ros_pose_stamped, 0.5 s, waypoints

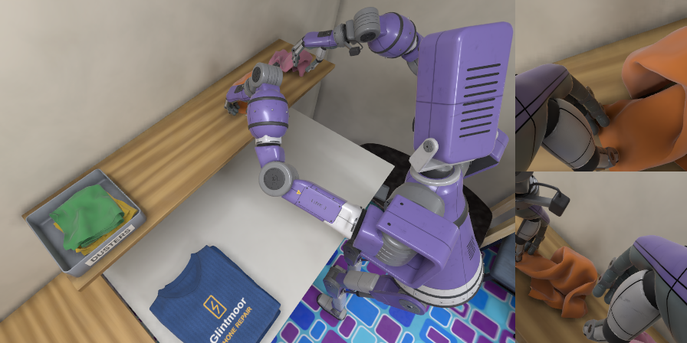R 567 -143 1266, 29 12 -95, 88 36 31, 28, tips 15 25 125, 21 68 126, 4 69 125, -13 69 121. L 669 53 1146, 4 -14 -99, -94 -34 1, 24, tips 15 -26 124, 21 -67 125, 4 -65 125, -12 -67 122. Base. Camera 158 565 1826, 36 -42 -83, -76 -65 0
right_pose: {position: {x: 0.5672, y: -0.1429, z: 1.2655}, orientation: {x: 0.549, y: 0.821, z: 0.133, w: 0.087}}
right_gripper: {position: 0.0285}
right_thumb: {thumb_x: 0.0149, thumb_y: 0.0251, thumb_z: 0.1245}
right_index: {index_x: 0.0210, index_y: 0.0685, index_z: 0.1256}
right_middle: {middle_x: 0.0038, middle_y: 0.0686, middle_z: 0.1251}
right_ring: {ring_x: -0.0126, ring_y: 0.0693, ring_z: 0.1214}
left_pose: {position: {x: 0.6692, y: 0.0525, z: 1.1461}, orientation: {x: 0.817, y: -0.573, z: 0.055, w: 0.045}}
left_gripper: {position: 0.0244}
left_thumb: {thumb_x: 0.0154, thumb_y: -0.0262, thumb_z: 0.1244}
left_index: {index_x: 0.0210, index_y: -0.0666, index_z: 0.1253}
left_middle: {middle_x: 0.0039, middle_y: -0.0647, middle_z: 0.1250}
left_ring: {ring_x: -0.0125, ring_y: -0.0671, ring_z: 0.1219}
base: {forward: 0.0000, left: 0.0000, turn_left: 0.000}

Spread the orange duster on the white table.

right_pose: {position: {x: 0.5679, y: -0.1425, z: 1.2654}, orientation: {x: 0.549, y: 0.821, z: 0.133, w: 0.087}}
right_thumb: {thumb_x: 0.0150, thumb_y: 0.0249, thumb_z: 0.1245}
right_index: {index_x: 0.0209, index_y: 0.0689, index_z: 0.1256}
right_middle: {middle_x: 0.0038, middle_y: 0.0689, middle_z: 0.1251}
left_pose: {position: {x: 0.6658, y: 0.0631, z: 1.1411}, orientation: {x: 0.817, y: -0.572, z: 0.051, w: 0.048}}
left_gripper: {position: 0.0271}
left_thumb: {thumb_x: 0.0134, thumb_y: -0.0262, thumb_z: 0.1244}
left_index: {index_x: 0.0210, index_y: -0.0663, index_z: 0.1255}
left_middle: {middle_x: 0.0033, middle_y: -0.0708, middle_z: 0.1270}
left_ring: {ring_x: -0.0124, ring_y: -0.0672, ring_z: 0.1219}
